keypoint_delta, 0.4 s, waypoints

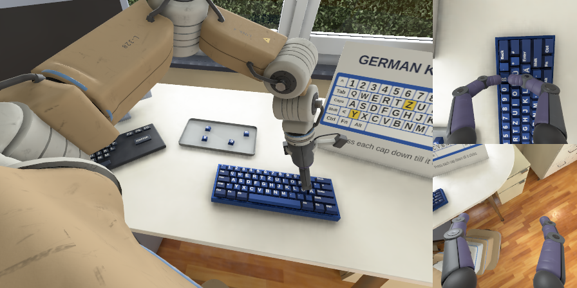R 475 199 -157, 34 79 51, 74 11 -66, 126, tips 0 -74 146, 0 74 147. L 225 447 311, 34 94 -5, -16 0 -99, 9, tips 0 13 130, 0 -13 130. Base. Head 46 46. Camera 479, 0 72 69, 100 0 0

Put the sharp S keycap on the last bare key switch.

R500500500500500500500500500 L500500500501500505499500496t500501500i500500500 B500500500
